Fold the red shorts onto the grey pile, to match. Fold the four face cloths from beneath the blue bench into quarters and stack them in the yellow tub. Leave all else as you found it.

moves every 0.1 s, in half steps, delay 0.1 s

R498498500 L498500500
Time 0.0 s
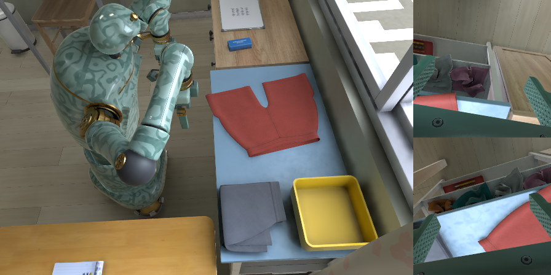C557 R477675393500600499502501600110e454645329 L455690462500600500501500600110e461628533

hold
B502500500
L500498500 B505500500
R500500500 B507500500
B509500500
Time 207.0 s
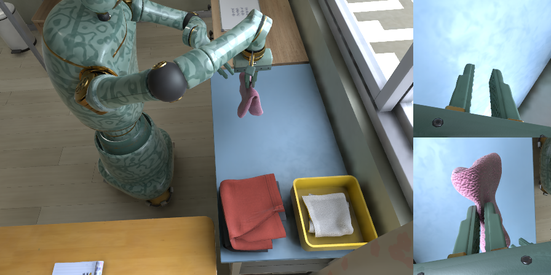C557 R529673418500600500400500494008e474617370 L515703462557582494582443508020e475689529

B501498500
B504496500
B506493500
B508491499
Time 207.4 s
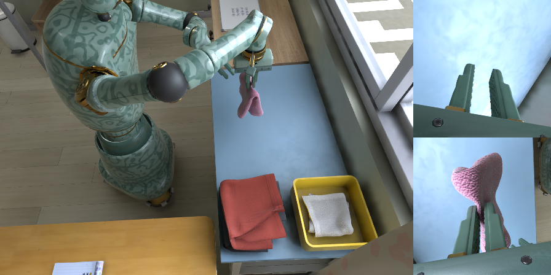C557 R530673417500600500400500494008e475617369 L516703461557582494582443508020e476689528

B510488499
B512486499
B514484499
B516482499
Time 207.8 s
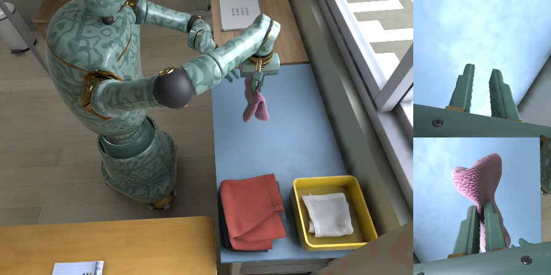C557 R534673411500600500400500494008e479617364 L521703455557582494582443508020e480689524

B517480499
B519479498
B520477498
B521476498
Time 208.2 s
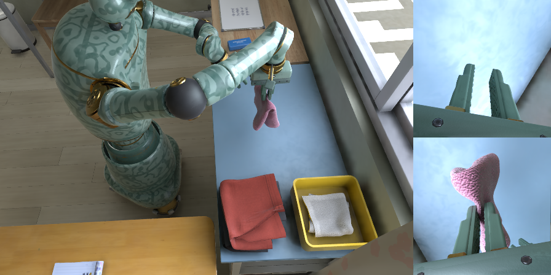C557 R542673402500600500400500494008e486617356 L529703447557582494582443508020e488689516

B521475499
B522475498
B522475498
B522475498
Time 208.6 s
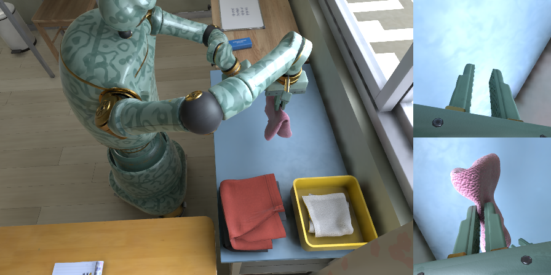C557 R551673392500600500400500495008e495617346 L538703436557582493582443507020e497689505

B522474498
B522475498
B521476498
B520477499
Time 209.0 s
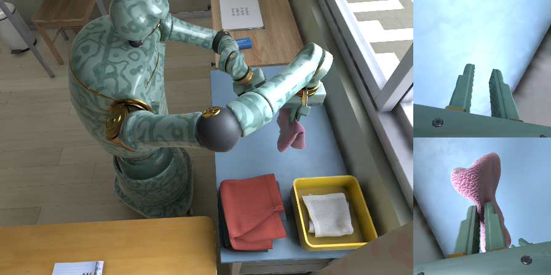C557 R560673381500600500400500496008e504617335 L547703425557582493582443507020e507689494

B519478499
B518479499
B517481498
B515483499
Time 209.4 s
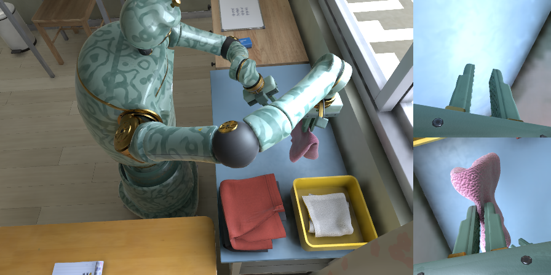C557 R568673371500600500400500496008e512617326 L556703416557582493582443507020e516689485

B513486499
B510488499
R498498500500502500500 B508490499
R498498500 B506492500
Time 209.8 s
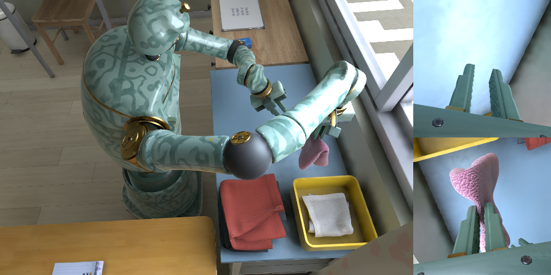C557 R573673365500600500400500496008e517617319 L561703410557582493582443506020e522689479

B505495500
hold
hold
hold
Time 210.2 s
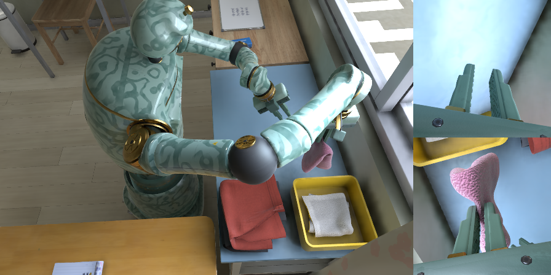C557 R575673363500600500400500497008e519617317 L563703408557582493582443506020e524689476

hold
hold
hold
hold
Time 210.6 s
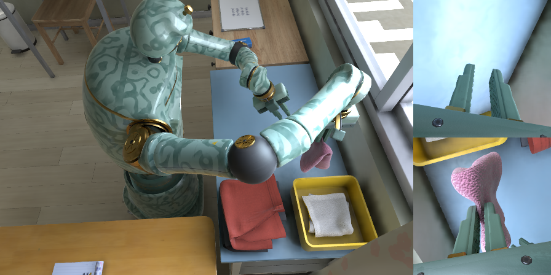C557 R575673364500600500400500497008e519617317 L562703408557582493582443506020e524689476

hold
hold
hold
hold
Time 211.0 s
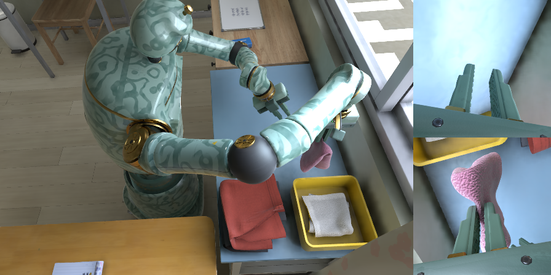C557 R575673364500600500400500497008e519617317 L562703408557582493582443506020e524689476

hold
hold
hold
hold
